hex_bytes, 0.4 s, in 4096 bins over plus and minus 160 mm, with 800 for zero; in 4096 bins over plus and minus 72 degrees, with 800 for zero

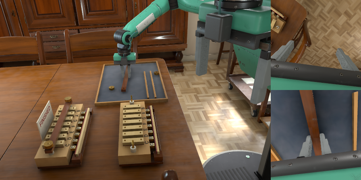R -79 544 1164, 0 100 0, 100 0 -6, 21. L 143 188 363, 0 100 0, 48 0 -87, 110. Base. Camera 576, -3 48 88, 100 6 0

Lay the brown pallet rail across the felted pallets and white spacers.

6648424C9800800800FFF800800800800800800000800800800
